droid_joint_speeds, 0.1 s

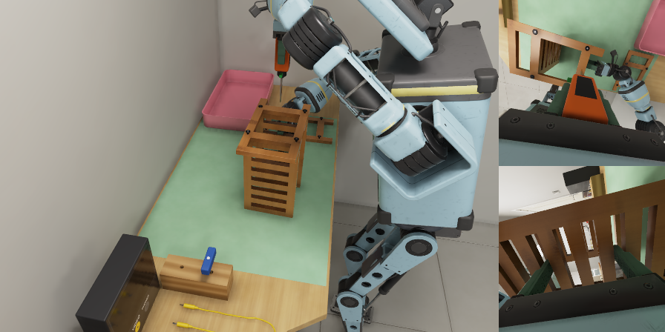R joints 63 46 -87 94 -5 44 -33, 397 -55 170, -4 100 0, 1 0 -100, 102. L joints 141 0 -100 73 -50 94 -104, 406 -53 494, -1 2 -100, 10 -99 -2, 42. Torso joints 499. Base. Camera 163 1034 992, 23 -73 -64, -95 -30 0

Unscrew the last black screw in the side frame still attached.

[0.00, 0.00, 0.00, 0.00, 0.00, 0.00, 0.00, 0.40, -0.26, -0.30, -0.09, -0.92, -0.21, 0.23, -0.56, 0.71, -0.001, 0.000, 0.000, 0.00]
